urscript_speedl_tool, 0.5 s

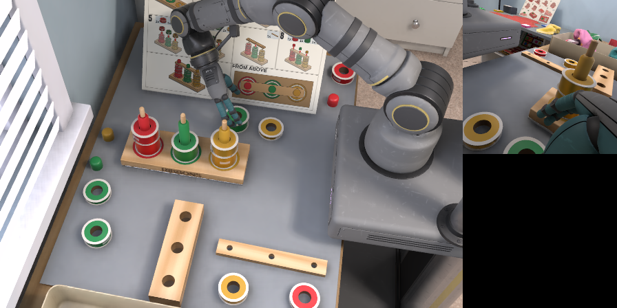R 28 1018 822, 50 86 -2, -2 0 -100, 78, tips 13 -6 105, 20 85 106, 5 85 105. Base. Camera 1848, 1 83 56, 100 -2 0

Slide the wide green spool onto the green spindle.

speedl(in_tool([-0.010, 0.000, 0.017, 0.01, -0.01, 0.00]), a=5)
rq_move(14)
set_thumb([0.000, 0.005, 0.000])
set_index([0.000, -0.004, 0.000])
set_middle([0.000, -0.004, 0.000])
set_base([0.000, 0.000, 0.000])
